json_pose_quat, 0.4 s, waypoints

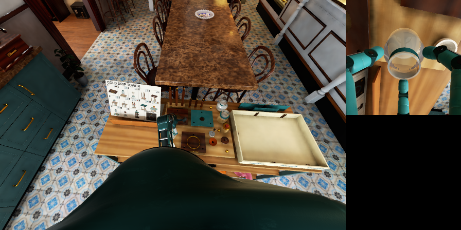R 476 -70 108, 0 0 -100, -82 58 0, 70, tips 0 -44 153, 37 22 152, -37 22 152. Base. Head -11 59. Camera 97 -13 925, 51 -10 -85, -19 -98 0
{"arm": {"position": [0.476, -0.070, 0.108], "rotation": [0.001, -0.459, 0.889, -0.002], "gripper": 0.070, "thumb": [0.000, -0.044, 0.153], "index": [0.037, 0.022, 0.152], "middle": [-0.037, 0.022, 0.152]}, "base": [0.000, 0.000, 0.000], "head": [-0.191, 1.024]}

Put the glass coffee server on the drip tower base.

{"arm": {"gripper": 0.033, "thumb": [0.000, -0.029, 0.153], "index": [0.025, 0.014, 0.152], "middle": [-0.025, 0.014, 0.152]}}
